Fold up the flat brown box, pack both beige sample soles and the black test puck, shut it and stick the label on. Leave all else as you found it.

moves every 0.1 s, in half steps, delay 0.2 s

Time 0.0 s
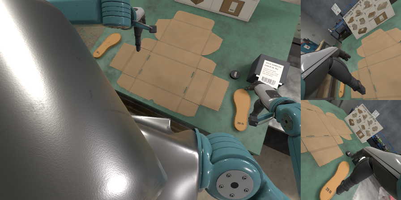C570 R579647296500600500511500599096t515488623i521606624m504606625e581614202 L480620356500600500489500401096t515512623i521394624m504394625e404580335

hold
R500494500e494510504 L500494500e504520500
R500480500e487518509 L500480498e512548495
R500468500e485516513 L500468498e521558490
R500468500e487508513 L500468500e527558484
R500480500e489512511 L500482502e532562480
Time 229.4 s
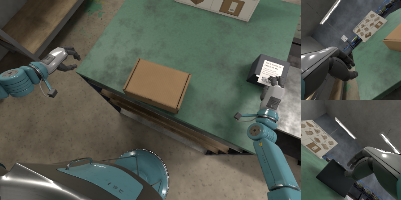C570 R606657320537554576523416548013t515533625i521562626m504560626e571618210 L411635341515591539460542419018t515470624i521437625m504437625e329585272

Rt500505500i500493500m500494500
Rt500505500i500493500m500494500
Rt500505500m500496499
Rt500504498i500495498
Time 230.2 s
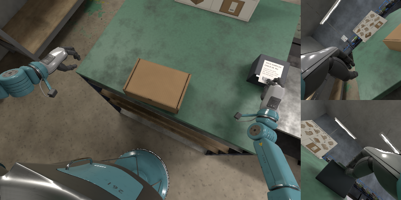C570 R606656320537553576523415548000t515538624i521551626m504552625e571618210 L411635341515591539460542419018t515470624i521437625m504437625e329585272

Rt502518493i499491495
hold
Ri500490495
Rt502516494m501494497
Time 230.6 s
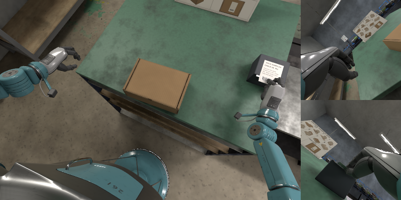C570 R606656320537553577523415547000t515540624i520552626m503552625e571618210 L411635341515591539460542419018t515470624i521437625m504437625e329585272

hold
R498502498
R496492496
R495482492
R493474487
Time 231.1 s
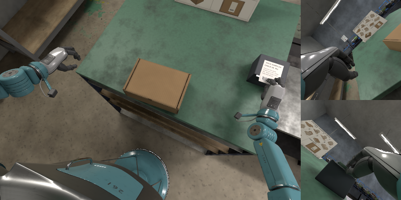C570 R606656320537553576523415548000t516541624i522552625m504552625e572617209 L411635341515591539460542419018t515470624i521437625m504437625e329585272

R493470483
R491472481
R491478483
R495488490
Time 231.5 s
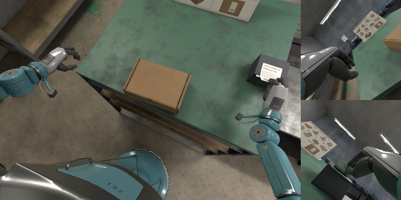C570 R604650316537554576523416548000t516541623i522552625m504552625e574614203 L411635341515591539460542419018t515470624i521437625m504437625e329585272

hold
hold
hold
R493480487t501514494i498488495e511482485 Lt500504500i500496500m500496500
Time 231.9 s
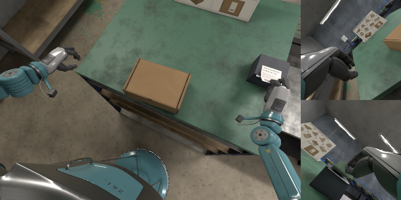C570 R604648315537554576523416548000t516541623i522552625m504552625e575613202 L411635341515591539460542419018t515470624i521437625m504437625e329585272

R488458473e519466467
R485438467e523454458
R485424467
R485420467
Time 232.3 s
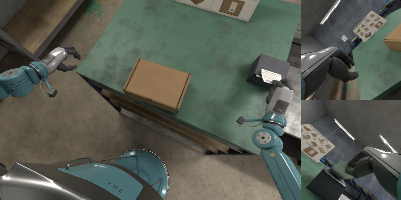C570 R602641311537553576523416548000t516541623i522551625m504552625e578607196 L411635341515591539460542419025t515473624i521433625m504433625e329585272

R482426469 L502500500498504502500
R472456470 L506500500495516508500
R460484475502498500500 L512500501493528511500
R445500482502496500500 L520498502491532511500
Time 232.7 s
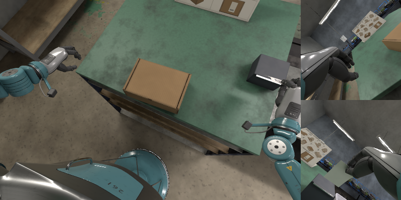C570 R597627304537554576523416548000t516541623i522551625m504552625e581597187 L412635340515592537455540420026t515474624i521433625m504433625e329585272

R431502489 L532498500491534511500
R414502495500498500500 L542498499491534511500
R404504503 L548498500491532511500
R401504508500496500500e492532527 L552498498491530511500
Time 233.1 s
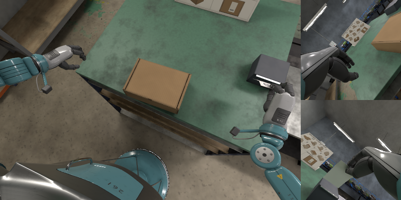C570 R583627301535553577523415548000t516541623i522551625m504552625e581598186 L418635340515595528434530431026t515474624i521433625m504433625e331590275

R403504514e489538535 L554498496493528510500
R402504518e485548543 L554498496493526510500
R400506518500498500500 L554498498493524510500
R402506522 L556498498495522508500
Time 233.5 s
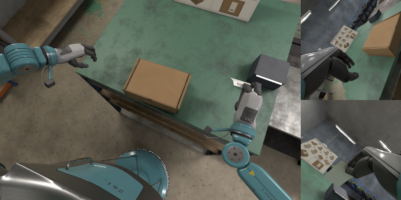C570 R562627303534553578522415548000t516541623i522551625m504552625e578607194 L429635339512597519419521445026t515474624i521433625m504433625e340599284

R404506525500498500500 L554498496496520506500
R402506524e459556561 L554498496496518506500
R402506526500498500500e453552565 L554498498495518508500
R403506529500498500500e447550566 L556498496495518508500
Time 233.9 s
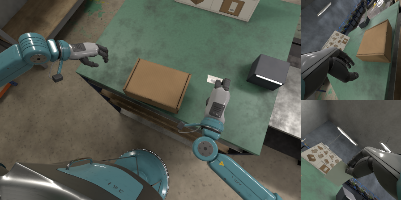C570 R541629308533553578521415549000t516541623i522551625m504552625e571619205 L441635338510599514411515458026t515474624i521433625m504433625e350604292

R405508529e439548563 L556498496496516506500
R405508531500498500500m501493497e435542561 L556498496496516506500
R405506531e429536561 L556498496496516506500
R403508533500498500500e425532558 L556498496496516506500
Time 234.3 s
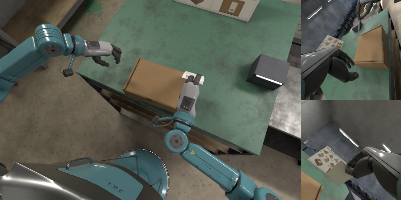C570 R521630315533553578521415549000t516541623i522551625m504552625e558630219 L452634338506599509405509469026t515474624i521433625m504433625e363607299

R405508533e423526556 L556498496496514504500
R405508535500498500500e422520552 L554498496498514504500
R411508531e424514546 L550498496498512504500
R444506520 L532498499498508504500
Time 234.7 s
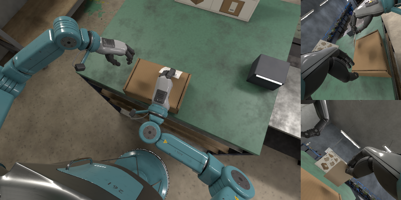C570 R501632322532553579520415549000t516541623i522551625m504551625e542635231 L464634337503600506402504479026t515474624i521433625m504433625e375607305

L512500499
hold
hold
R495518490
